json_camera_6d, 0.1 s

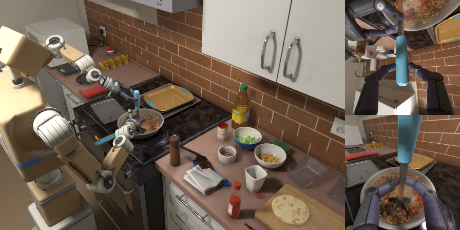R -189 10 1614, 15 -33 93, 99 6 -14, 8, tips 0 -13 145, 0 12 146. L -192 -94 1551, 84 42 35, -6 -56 83, 22, tips 0 19 145, 0 -20 146. Base. Camera 1946, -3 -83 -56
{"right": {"position": [-0.189, 0.010, 1.614], "rotation": [0.008, -0.941, -0.339, 0.988, 0.059, -0.141], "gripper": 0.008, "thumb": [0.000, -0.013, 0.145], "index": [0.000, 0.012, 0.146]}, "left": {"position": [-0.192, -0.094, 1.551], "rotation": [-0.540, 0.716, 0.442, -0.064, -0.559, 0.826], "gripper": 0.022, "thumb": [0.000, 0.019, 0.145], "index": [0.000, -0.020, 0.146]}, "base": [0.000, 0.000, 0.000]}

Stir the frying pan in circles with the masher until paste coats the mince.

{"right": {"position": [-0.148, 0.004, 1.622], "rotation": [0.010, -0.941, -0.338, 0.988, 0.062, -0.142], "gripper": 0.000, "thumb": [0.000, 0.016, 0.128], "index": [0.000, -0.030, 0.116]}, "left": {"position": [-0.154, -0.101, 1.561], "rotation": [-0.539, 0.718, 0.440, -0.066, -0.557, 0.828], "gripper": 0.007, "thumb": [0.000, -0.012, 0.128], "index": [0.000, 0.024, 0.120]}, "base": [0.000, 0.000, 0.000]}
